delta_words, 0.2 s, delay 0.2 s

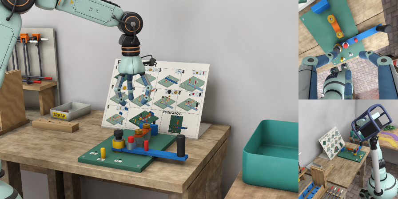R -64 380 1400, 0 100 -1, 17 -1 -98, 60, tips 0 -38 146, 33 19 146, -33 19 147. Base. Camera 570, -1 26 96, 100 2 0

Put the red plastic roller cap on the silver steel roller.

done
